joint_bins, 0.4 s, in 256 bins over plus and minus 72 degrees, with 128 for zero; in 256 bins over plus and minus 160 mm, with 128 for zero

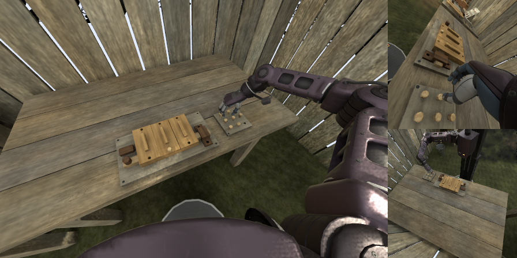R joints 94 52 -108 84 131 -59 -72, 505 -190 101, 0 1 -100, 4 100 1, 28, tips 12 18 105, 20 59 106, 5 59 105, -8 34 56, -18 33 50. Torso joints 646. Base. Camera 123 -8 537, 58 -4 -82, -7 -100 0

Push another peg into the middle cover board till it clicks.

118 125 136 93 133 116 111 89 128 128 128 128 128 128 128 128 128 128 128 128 128 128 128 128 128 128 128
